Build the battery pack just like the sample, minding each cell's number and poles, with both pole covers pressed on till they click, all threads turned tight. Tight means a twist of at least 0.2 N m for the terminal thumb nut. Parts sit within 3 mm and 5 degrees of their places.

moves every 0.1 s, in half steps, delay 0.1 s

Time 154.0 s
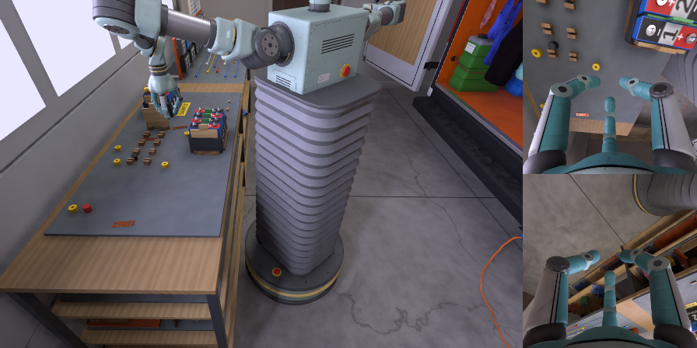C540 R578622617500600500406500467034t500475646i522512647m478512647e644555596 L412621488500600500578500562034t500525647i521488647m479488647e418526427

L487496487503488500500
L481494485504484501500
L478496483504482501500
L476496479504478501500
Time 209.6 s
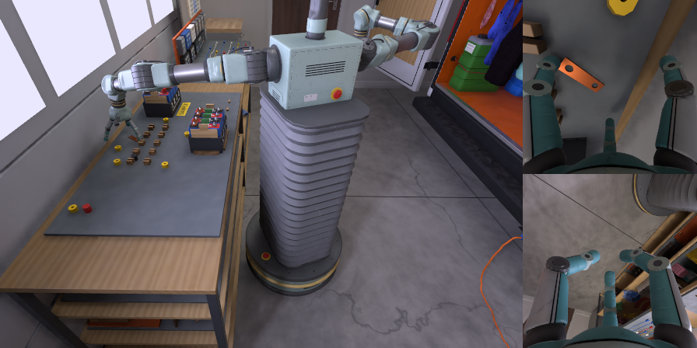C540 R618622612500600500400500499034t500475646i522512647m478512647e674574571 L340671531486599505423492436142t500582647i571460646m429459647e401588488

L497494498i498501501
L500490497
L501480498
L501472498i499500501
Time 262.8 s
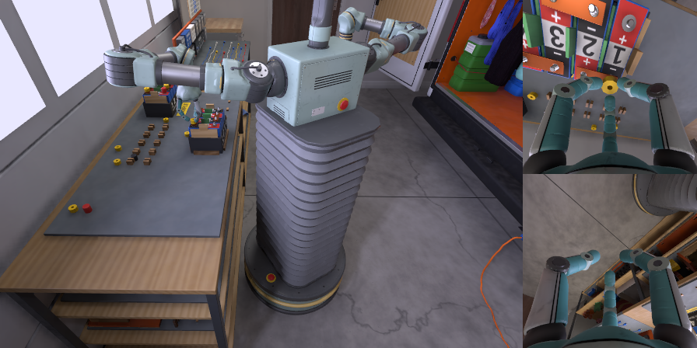C540 R597622598500600500402500483034t500475646i522512647m478512647e660574567 L429637509500600500584500446026t500521646i518490647m482490646e404566444

L500498497500342500500e497510500
L501498498502342501500
L502498497500342500500
L501498498500342500500
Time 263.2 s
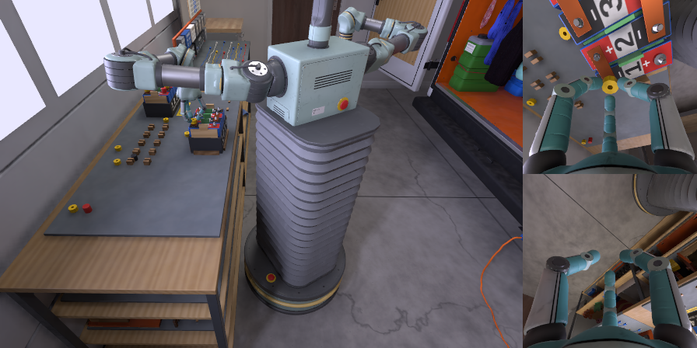C540 R597622598500600500402500483034t500475646i522512647m478512647e660573567 L429637509500600500596500528026t500521646i518490647m482490646e404568444

L500498497500342500500e499510502
L500498497500342500500
L501498498502340501500
L501498498502340501500
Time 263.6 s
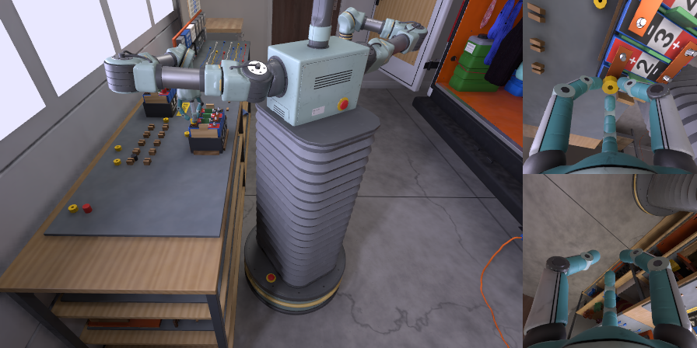C540 R597622598500600500402500483034t500475646i522512647m478512647e660574567 L429637509500600500542500591026t500521646i518490647m482490646e403570444

L501498498502340501500
L500498497500342500500e499506502
L501498498500342500500
L501498498500342500500
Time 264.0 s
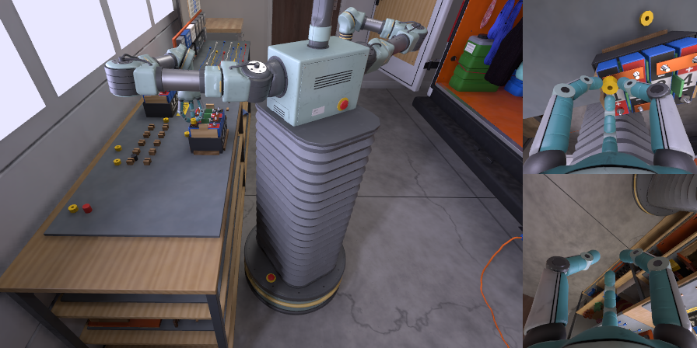C540 R597622598500600500402500483034t500475646i522512647m478512647e660574567 L429637509500600500458500591026t500521646i518490647m482490646e403572444

L501498498500342500500
L501498498500342500500
L500498497500340500500
L500498497502340501500e498510499
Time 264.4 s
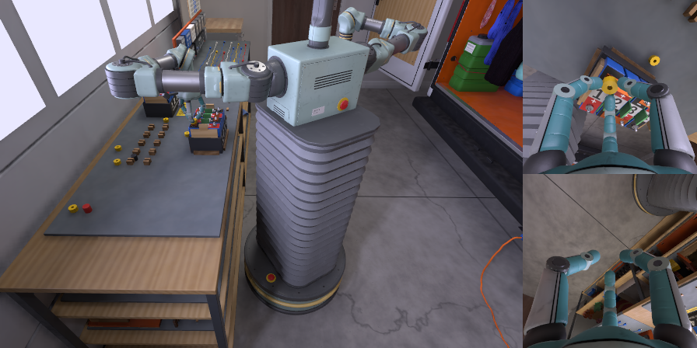C540 R597622598500600500402500483034t500475646i522512647m478512647e660574567 L429637509500600500404500527026t500521646i518490647m482490646e403574444

L500498497502340501500
L501498498502342501500
L501498498501342498500
L501498498501344498500e500504503
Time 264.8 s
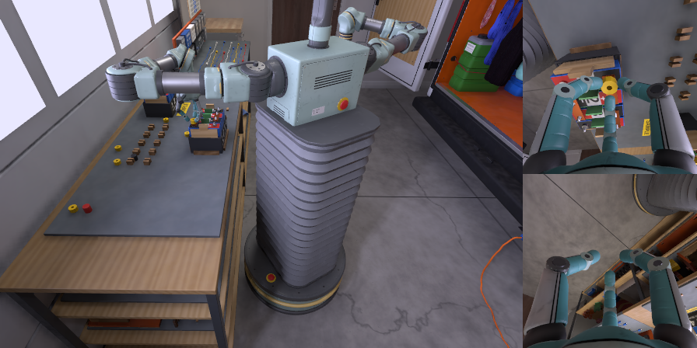C540 R597622598500600500402500482034t500475646i522512647m478512647e660574567 L429637509500600500417500445026t500521646i518490647m482490646e403576443

L501506498501356498500
L501512498500376500500
L501512498500414500500
hold
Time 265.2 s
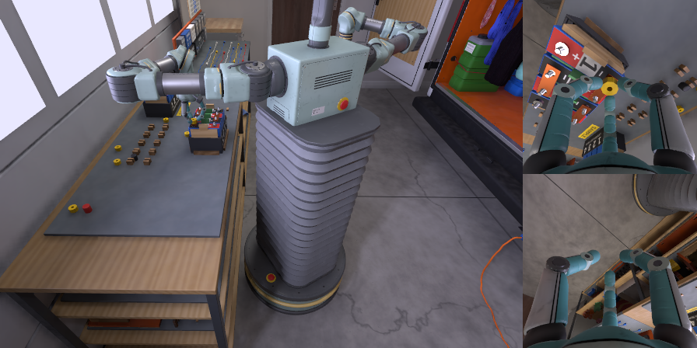C540 R597622598500600500402500483034t500475646i522512647m478512647e660574567 L429639509500600500473500404026t500521646i518490647m482490646e403577443

hold
hold
hold
hold
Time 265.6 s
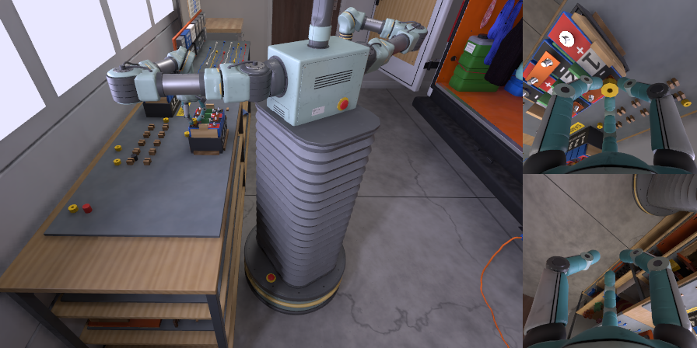C540 R597622598500600500402500483034t500475646i522512647m478512647e660574567 L429639509500600500481500402026t500521646i518490647m482490646e403577443

Lt500495500i496502500m504502500
hold
Li495502500
Lt500498499i497501499m502501499
Lt500495497i493504496m506504496
Lt500492496i489507494m510506494
L500498497500518500500t500491496i488507494m511507494
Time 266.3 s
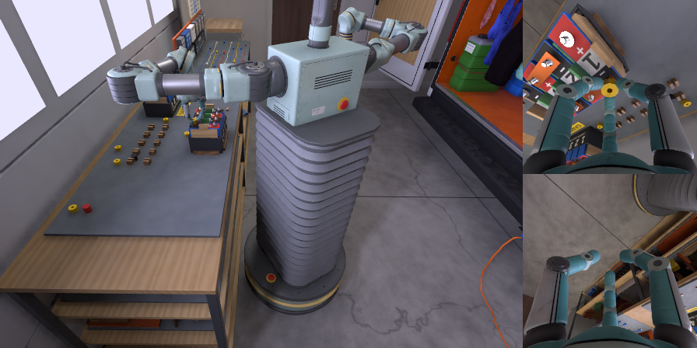C540 R597622598500600500402500483034t500475646i522512647m478512647e660574567 L429639509500600500480500402021t500519646i516491647m484491646e403577443

L500498497500550500500i489506494
L500498497500588500500m510506495
L500498497500622500500
L500498497500644500500t500493497i491505496m509504496
